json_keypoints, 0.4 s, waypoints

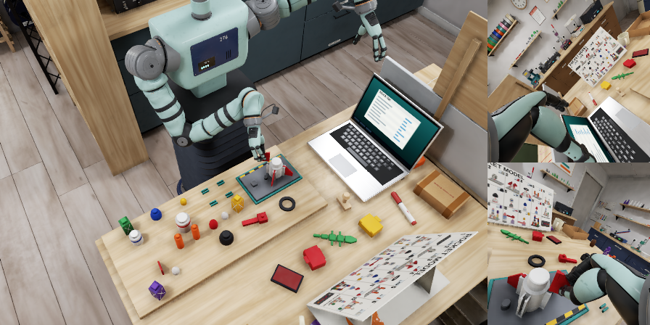R 394 -18 115, 37 15 -92, 62 -77 13, 0, tips 12 34 103, 18 43 106, 4 46 105. L 437 341 440, 0 0 -100, -100 0 0, 81, tips 13 10 103, 18 -89 104, 3 -90 105. Base. Camera 1097 -550 1254, -51 32 -80, 56 83 -2
{"right": {"points": [349.3, -35.4, 224.7, 387.4, -10.0, 113.4, 399.8, -25.4, 115.9], "thumb": [12.3, 34.2, 103.4], "index": [17.8, 42.7, 105.6], "middle": [4.4, 45.7, 104.6]}, "left": {"points": [437.5, 340.8, 559.7, 386.9, 340.7, 439.8, 487.5, 340.8, 439.6], "thumb": [12.7, 10.3, 103.3], "index": [17.8, -89.0, 104.3], "middle": [3.4, -89.5, 105.3]}, "base": [0.0, 0.0, 0.000]}

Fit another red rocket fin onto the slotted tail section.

{"right": {"points": [348.6, -33.3, 221.7, 389.2, -9.3, 111.0, 399.6, -26.5, 112.8], "thumb": [18.0, 64.9, 85.0], "index": [14.9, 16.9, 90.0], "middle": [4.3, 36.0, 99.4]}, "left": {"points": [438.1, 339.8, 559.7, 387.4, 340.0, 439.8, 488.0, 340.1, 439.5]}, "base": [0.0, -0.1, 0.000]}
